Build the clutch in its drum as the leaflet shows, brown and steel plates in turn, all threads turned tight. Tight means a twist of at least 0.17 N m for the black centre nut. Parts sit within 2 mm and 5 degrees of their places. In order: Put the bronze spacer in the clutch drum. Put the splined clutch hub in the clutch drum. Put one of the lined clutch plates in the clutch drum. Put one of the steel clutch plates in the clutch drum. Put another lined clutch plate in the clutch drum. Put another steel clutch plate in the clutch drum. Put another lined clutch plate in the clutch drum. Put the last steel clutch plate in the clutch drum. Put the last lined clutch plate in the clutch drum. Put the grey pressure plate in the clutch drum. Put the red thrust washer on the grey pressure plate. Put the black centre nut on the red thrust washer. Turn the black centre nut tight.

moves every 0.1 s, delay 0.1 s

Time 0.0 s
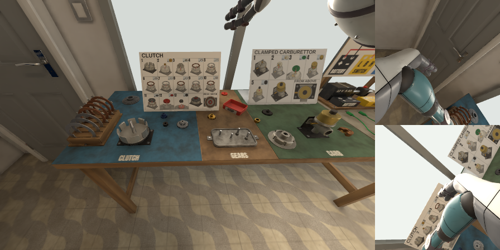C542 R521497367428532561569538561119t521486652i530630654m506630655e638526311 L355509292536550579593483468119t521513652i530370654m506370654e341571175 E484542

hold
R500498500 L500499500
R500494499e497501503 L500494499e500496501
R500488499e495499505 L500488499e500490501
R500483499e494494504 L500483499e501485500
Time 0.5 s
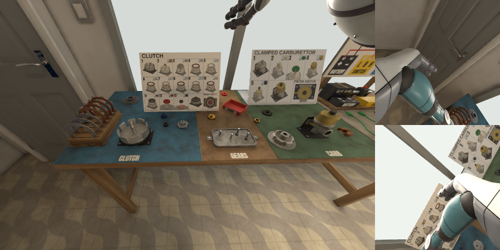C542 R521497367428532561569538561119t521486652i530630654m506630655e637527312 L355508293536549579593483468119t521513652i530370654m506370654e341571175 E484542

R500479499e495489503 L501479499e501480500
R500474499e495484502 L501474499e500475499
R500471500e494482503 L500471500e499471499
R500470500501500500500e494481503 L500470500501500500500e498470499
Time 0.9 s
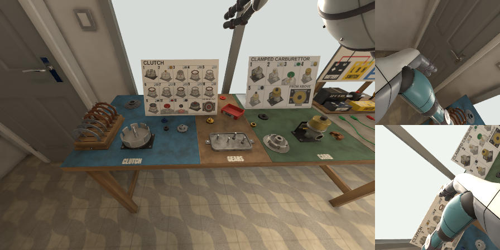C542 R520496369428532561569538561119t521486652i530630654m506630655e634532316 L354508295537549579593483468119t521513652i530370654m506370654e340572178 E484542

R500476500e495484502 L500476500e499476499
R500481500e497486501 L500481500e500480499
R500481500e498485500 L500481500e500481500
R500482500e498484499 L500482500e500482500
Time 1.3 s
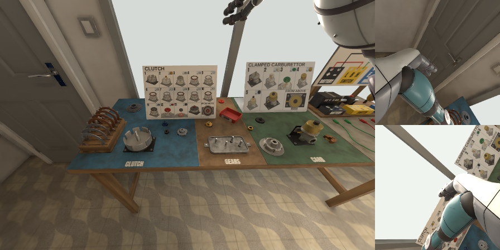C542 R520495371428532561569538562119t521486652i530630654m506630655e632533318 L354506296537549579593483468119t521513652i530370654m506370654e339570179 E484542

R500484500e499485499 L500484500e501484500
R500481500e498484499 L500481500e501481500
R500477500e498480499 L500477500e500477500
R500478500e498480499 L500478500e500477499
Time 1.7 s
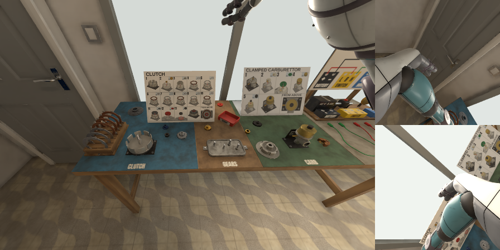C542 R519495373428532561569538562119t521486652i530630654m506630655e631535320 L353506298537549579593483467119t521513652i530370654m506370654e339571181 E484542

R500478499e498481499 L500479500e500478499
R500478499e498481499 L500479500e501479499
R500476500e499479498 L500476499e501477500
R500476500e499478497 L500476499e501476499
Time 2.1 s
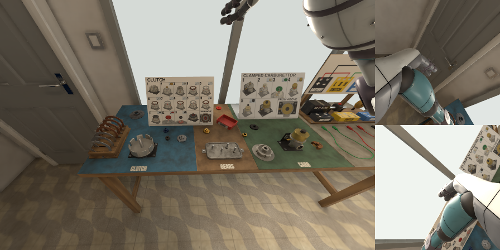C542 R519495375428532561569538562119t521486652i530630654m506630655e629536322 L353507301537549579593483467119t521513652i530370654m506370654e338570183 E484542

R501476500e500477496 L500475499e501476499
R501477500e500477496 L500476500e501476499
R500477500e500478496 L500477500e501477499
R499479500e499479496 L500479501e502478499
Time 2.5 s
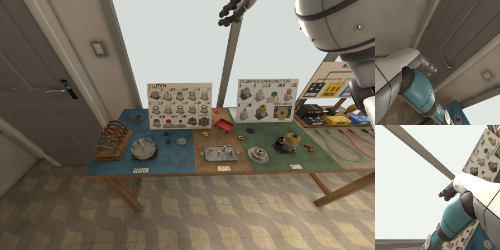C542 R518496379428532561569538562119t521486652i530630654m506630655e628538324 L352508304537549579593483467119t521513652i530370654m506370654e337572186 E484542

R499482500e501480494 L500481501e503481499
R500486501e503481492 L500486501e504485500
R500492502e502487494 L500492501e504490500
R500499502499500500500e499497498 L500498502499500500500e502495501
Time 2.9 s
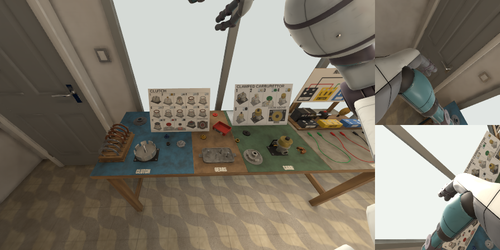C542 R516500384428532561569538562119t521486652i530630654m506630655e627540327 L350512309537549579593483467119t521513652i530370654m506370654e337574191 E484542

R499502502 L499501502
hold
hold
L501497499
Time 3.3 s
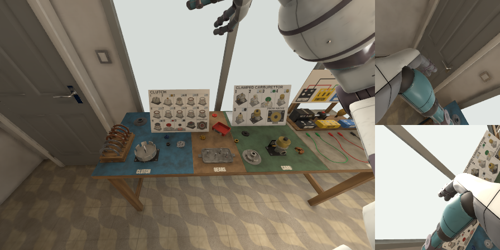C542 R516503386428533561569538561119t521486652i530630654m506630655e626542327 L350514311537550579593483468119t521513652i530370654m506370654e338576192 E484542

hold
B501502498
B503508492
B507515483
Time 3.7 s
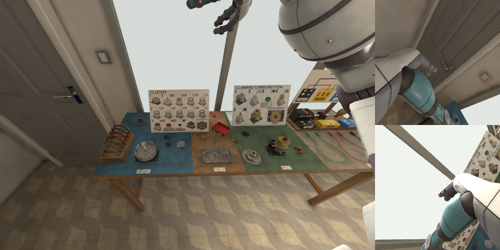C542 R516502386428532561569538561119t521486652i530630654m506630655e626542328 L350513311536549579593483468119t521513652i530370654m506370654e337575192 E484542

B510522474
B513528468
B515532464
B516534463
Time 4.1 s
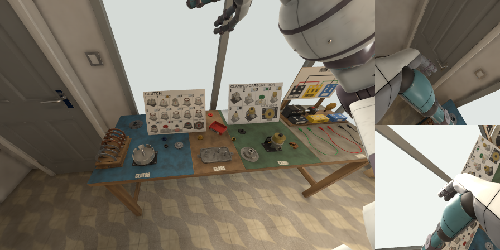C542 R516502386428532561569538561119t521486652i530630654m506630655e626542328 L350514311536550579593483468119t521514652i530370654m506370654e339575189 E484542

B516534463
B515531465
B513526469
B509521476
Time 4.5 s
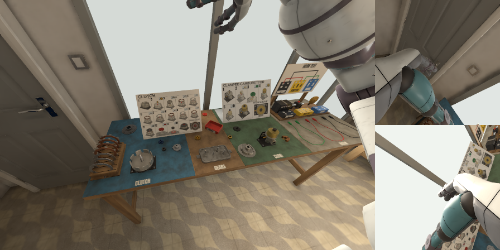C542 R516502385428532561569538561119t521486652i530630654m506630655e627542328 L350514311537550579593483468119t521514652i530370654m506370654e340575190 E484542

R503500500 B506514484
hold
hold
hold
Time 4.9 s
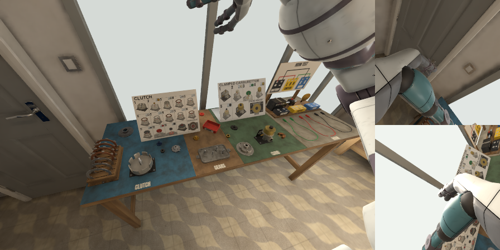C542 R516502386428532561569538561119t521486652i530630654m506630655e627542327 L350514311537549579593483468119t521514652i530370654m506370654e338575192 E484542

hold
hold
hold
hold
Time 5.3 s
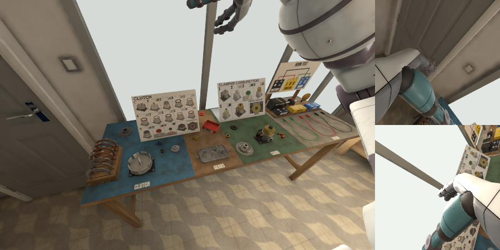C542 R516502386428532561569538561119t521486652i530630654m506630655e626542327 L350513311536550579593483468119t521514652i530370654m506370654e337575192 E484542

hold
hold
R501500500 E501500
E516503
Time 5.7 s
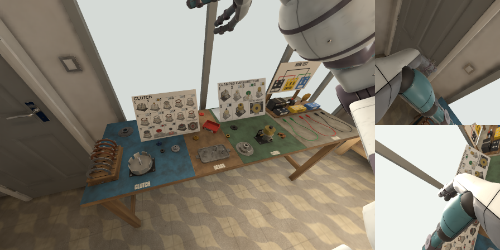C542 R516502386428532561569538561119t521486652i530630654m506630655e626542327 L350513311537549579593483468119t521514652i530370654m506370654e337575192 E484542

E543508
E570513
L500500500 E583515
E572513
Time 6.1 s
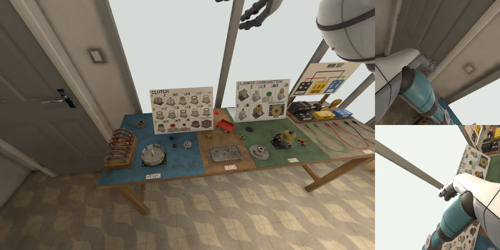C544 R543502381440532573579538548119t521486652i530630654m506630655e642541304 L367513336550549571586483452119t521514652i530370654m506370654e333574221 E494544

E546508
hold
hold
hold
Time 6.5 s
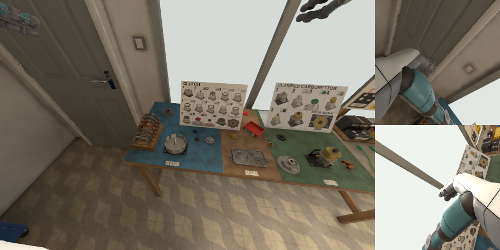C546 R573501369455532584587538531119t521486652i530630654m506630655e653540274 L391512361563549560574483436119t521514652i530370654m506370654e335574255 E506546

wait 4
L501501501500501500500
L504503503499502501500
L507506506499504502500
L510508509499506502500e501500504
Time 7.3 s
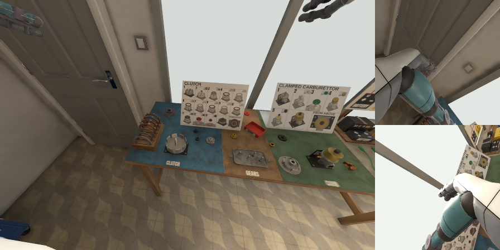C546 R573501369456532584587538531119t521486652i530630654m506630655e654540273 L392513362564550558573483434119t521514652i530370654m506370654e335573256 E506546

L513512512498508502500e502502506
L516514514498510502500e502500507
L519516516498512503500e502498507
L522519516498514503500
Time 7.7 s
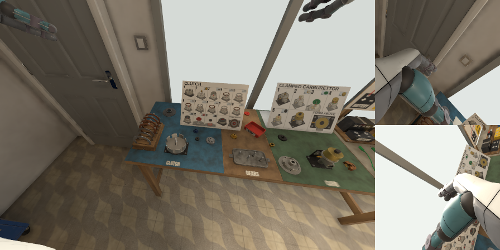C546 R573501369456532584587538531119t521486652i530630654m506630655e654540273 L397517366568554550566484427119t521514652i530370654m506370654e335573258 E506546

L523521517498514503500
L525525518499515503500
L526526520499516503500e502498509
L526528520499517503500e502496509
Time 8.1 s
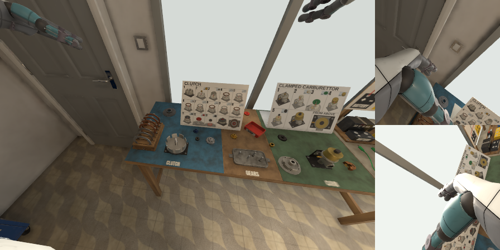C546 R573501369456532584587538531119t521486652i530630654m506630655e654540273 L407527373574559534551484416119t521514652i530370654m506370654e336572262 E506546

L525530520500517502500e502496508
L525532519501516501500e503498508
L524534519501516501500e502497508
L522535519501515500500e502495509
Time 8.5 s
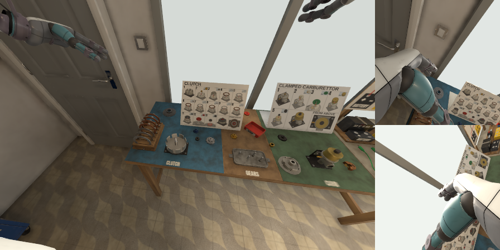C546 R573501369456532584587538531119t521486652i530630654m506630655e654540273 L418539380577562514530485406119t521514652i530370654m506370654e337570265 E506546

L520537519502514500500e501495507
L517538518502512500500e501494506
L514539518503511500500e501494506
L511539518503510499500e501493506
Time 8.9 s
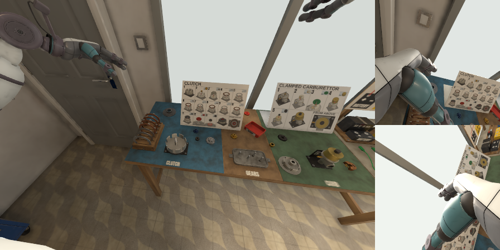C546 R573501369456532584587538531119t521486652i530630654m506630655e654540273 L426554387578563499510487401119t521514652i530370654m506370654e338568269 E506546

L508541517504508499500e501494505
L504540517504506500500e500493504
L501541516504505500500e500493504
L498539515504504500500e500494504
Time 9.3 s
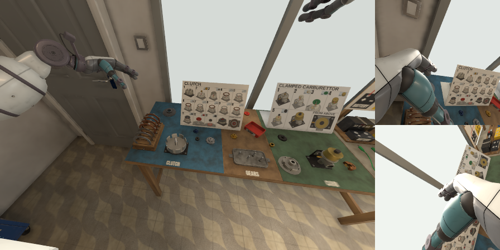C546 R573501369456532584587538531119t521486652i530630654m506630655e654540273 L430571394577563492497491400119t521514652i530370654m506370654e339566272 E506546

L495538514505503501500e500493503
L492538513505501502500e500494503
L490535512504500502500e500494502
L489533511503500502500e500495502
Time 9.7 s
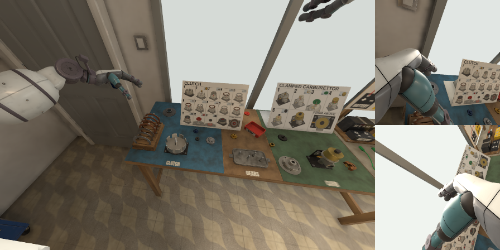C546 R573501369456532584587538531119t521486652i530630654m506630655e654540273 L428586400576565492492497400119t521514652i530370654m506370654e339563274 E506546

L489530510504500503500e500495502
L488528509504499503500e500496502
L489524507503499503500e500496501
L489520505502499503500e500497501
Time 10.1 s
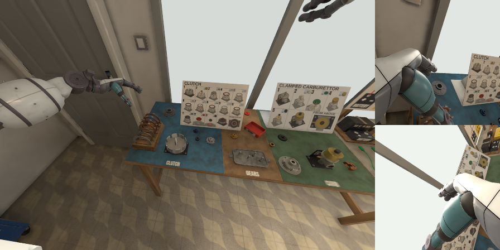C546 R573501369456532584587538531119t521486652i530630654m506630655e654540273 L423600404573568495491502400119t521514652i530370654m506370654e339561275 E506546

L491517504502499502500e500498501
L493513503502499502500e500499501
L495509502e500498500
L497505501
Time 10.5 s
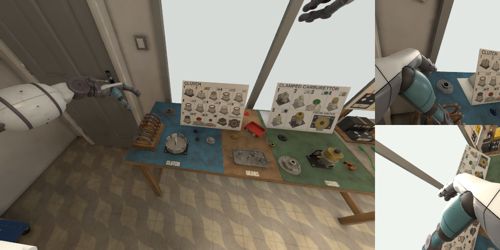C546 R573501369456532584587538531119t521486652i530630654m506630655e654540273 L419607406571570498492505400119t521514652i530370654m506370654e339561275 E506546

hold
hold
hold
hold
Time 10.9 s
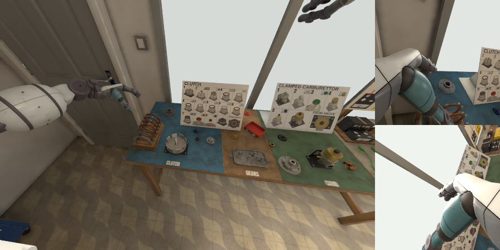C546 R573501369456532584587538531119t521486652i530630654m506630655e654540273 L419608407571570498493505400119t521514652i530370654m506370654e340561276 E506546

hold
R499501500
R497503501499499501500
R494506502498497503500
R492508502497496504500e502502498
R490511502497495506500e502501496
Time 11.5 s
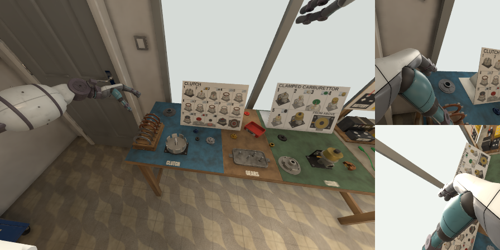C546 R572502369454532582586540532119t521486652i530630654m506630655e654541274 L419608407571570498493505400119t521514652i530370654m506370654e340561276 E506546

R487514502496494507500e502501496
R484516502495493509500e502503496
R482518502494493511500e502503496
R480519501493492513500e503504495
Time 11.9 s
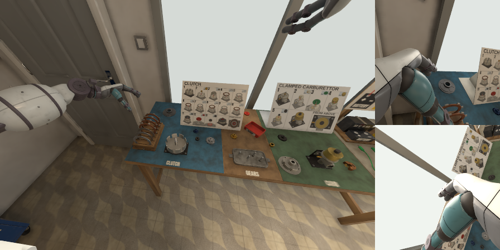C546 R566508370444532577578551536119t521486652i530630654m506630655e654542272 L419608407571570498493505400119t521514652i530370654m506370654e339561276 E506546

R478521500491491514500e503505495
R476521498490491516500e504505494
R475519496490491519500e503503493
R474520495488492521500e505506492
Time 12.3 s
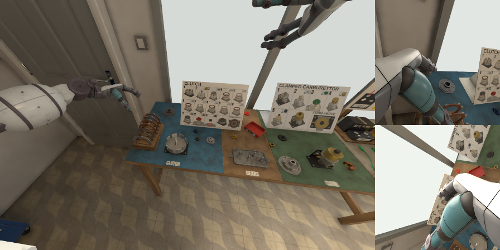C546 R556515370430527566562569537119t521486652i530630654m506630654e655543271 L419608407571570498493505400119t521514652i530370654m506370654e339561275 E506546

R474517493487492523500e504506492
R475514493486493525500e504506492
R477512492485494527500e505506490
R478508493483495529500e505508491
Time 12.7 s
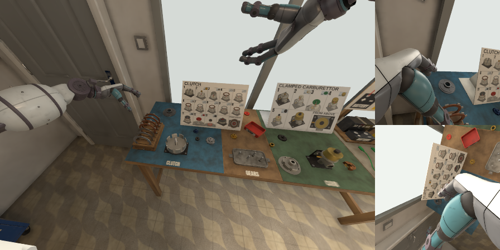C546 R544522367417513555532590528119t521486652i530630654m506630654e657546268 L419608407571570498493505400119t521514652i530370654m506370654e340561276 E506546

R481503494482497531500e504507491
R486500497480499533500e505507489
R491496500479500534500e505507489
R496494504478502535500e505507489
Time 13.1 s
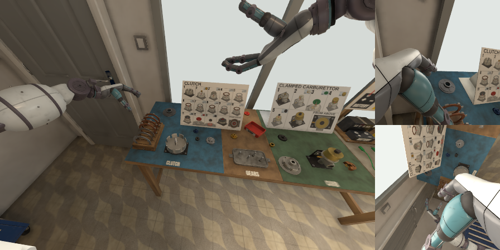C546 R536523364415489551489599504119t521486652i530630654m506630654e659548264 L419608407571570498493505400119t521514652i530370654m506370654e339561275 E506546

R502494509477505535500e504508489
R509492514476507535500e504507489
R516494520475508536500e504507489
R523499525474510536500e504508489
